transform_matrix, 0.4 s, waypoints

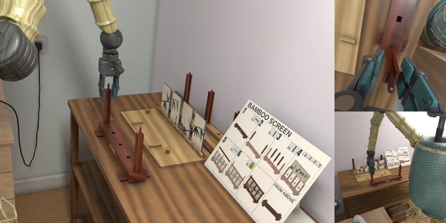R 604 -320 172, -1 1 -100, -58 81 1, 35. Base. Camera -861 -829 849, 89 16 -43, 22 -97 10
matrix: -0.813 -0.582 -0.006 0.604 -0.582 0.813 0.011 -0.320 -0.002 0.012 -1.000 0.172; gripper: 0.035
base: 0.000 0.000 0.000

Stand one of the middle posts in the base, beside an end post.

matrix: -0.813 -0.582 -0.005 0.619 -0.582 0.813 0.010 -0.332 -0.002 0.011 -1.000 0.246; gripper: 0.046
